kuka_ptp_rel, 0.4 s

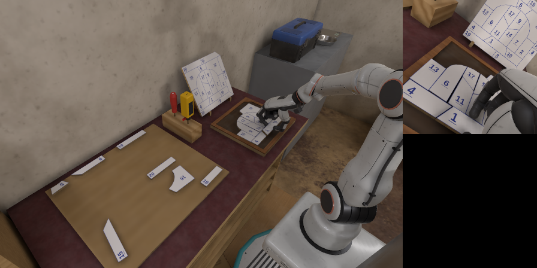R joints 43 -1 126 32 47 -93, 469 -230 31, -2 1 -100, 99 11 -2, 15, tips 25 42 155, 25 91 156, 9 64 89, -15 61 79, -31 59 72. Torso joints 408. Base. Camera 80 575 744, 54 -50 -67, -68 -74 1

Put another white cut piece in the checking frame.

PTP_REL {A1 1.53, A2 0.02, A3 2.16, A4 7.91, A5 -0.92, A6 -7.86}
GRIP(0.0)
